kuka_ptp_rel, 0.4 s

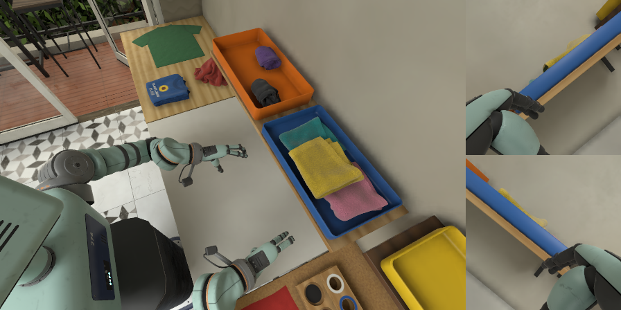R joints 41 17 -9 135 46 -119 71, 503 -134 1087, 51 18 -84, 86 0 51, 81, tips 13 -8 104, 18 85 106, 3 87 105. L joints 45 32 -18 136 51 -115 87, 503 130 1087, 51 -18 -84, -86 -1 -51, 81, tips 13 8 104, 18 -87 105, 3 -87 105. Torso joints 245. Base. Camera 368 -171 1696, 21 46 -86, 92 -39 1

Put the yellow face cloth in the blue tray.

R: PTP_REL {A1 -10.35, A2 4.36, A3 -3.68, A4 3.32, A5 -7.85, A6 10.08, A7 -3.42}
R: GRIP(80.3)
R: SET_thumb({thumb_x 0.0, thumb_y -2.1, thumb_z 0.2})
R: SET_index({index_x -0.1, index_y 1.1, index_z -0.1})
R: SET_middle({middle_x 0.0, middle_y 1.4, middle_z 0.0})
L: PTP_REL {A1 -9.32, A2 3.84, A3 -3.17, A4 3.42, A5 -8.39, A6 7.11, A7 -1.70}
L: SET_thumb({thumb_x 0.1, thumb_y 2.0, thumb_z -0.3})
L: SET_index({index_x 0.0, index_y -1.2, index_z -0.3})
L: SET_middle({middle_x 0.0, middle_y -2.6, middle_z 0.1})
